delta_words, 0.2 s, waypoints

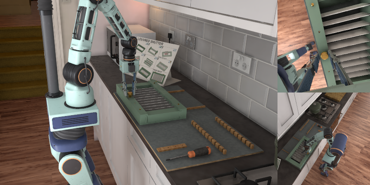R -47 610 1574, 0 100 0, 94 0 35, 35. Base. Camera 712, 0 36 93, 100 -1 0

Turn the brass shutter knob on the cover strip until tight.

R right 5 near 13 tipaway 0 close 1 B500500500
